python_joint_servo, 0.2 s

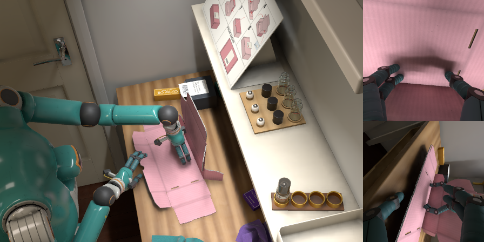R joints 4 6 -40 117 -3 -46 4, 386 65 61, 71 55 -44, 33 29 90, 80, tips 0 -49 146, 12 48 147, -12 48 146. L joints 56 13 -28 66 30 -94 -57, 561 91 19, 14 -1 -99, 4 100 -1, 87, tips 0 52 145, 12 -55 144, -12 -49 147. Torso joints 480. Base. Camera 208 -948 1595, 21 58 -79, 91 -40 -6
right.servo_j([0.069, 0.099, -0.692, 2.043, -0.060, -0.800, 0.061])
right.gripper.move(0.080)
right.move_thumb(0.000, -0.049, 0.146)
right.move_index(0.012, 0.048, 0.147)
right.move_middle(-0.012, 0.048, 0.146)
left.servo_j([0.977, 0.235, -0.488, 1.156, 0.522, -1.638, -1.002])
left.gripper.move(0.087)
left.move_thumb(0.000, 0.052, 0.145)
left.move_index(0.012, -0.055, 0.144)
left.move_middle(-0.012, -0.049, 0.147)
torso.move(0.480)
base.move(0.000, 0.000, 0.000)

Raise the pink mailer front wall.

right.servo_j([0.154, 0.196, -0.630, 2.063, 0.089, -0.825, 0.052])
right.move_thumb(0.000, -0.049, 0.145)
right.move_index(0.012, 0.048, 0.146)
left.servo_j([0.962, 0.233, -0.503, 1.139, 0.513, -1.620, -1.010])
left.gripper.move(0.072)
left.move_thumb(0.000, 0.050, 0.146)
left.move_index(0.012, -0.050, 0.146)
torso.move(0.478)
